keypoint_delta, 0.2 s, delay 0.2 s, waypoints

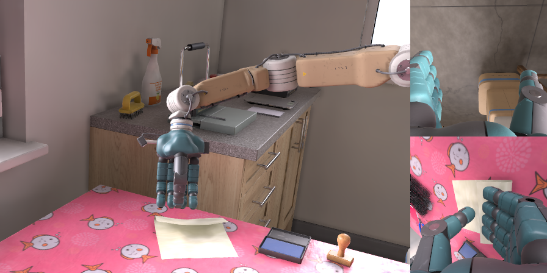R -24 520 1156, 4 88 -47, -8 47 88, 13, tips 0 -21 180, 43 18 184, 14 18 184, -14 18 184, -43 18 184. L 789 602 536, 0 100 0, -93 0 37, 156, tips 0 97 180, 43 -93 183, 14 -93 183, -14 -93 183, -43 -93 183. Camera 1363, 3 29 96, 100 -9 0

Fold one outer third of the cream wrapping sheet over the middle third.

R560522536519478478517476457t500505500i500495500m500495500r500495500l500495500 L500500500500500499500501499
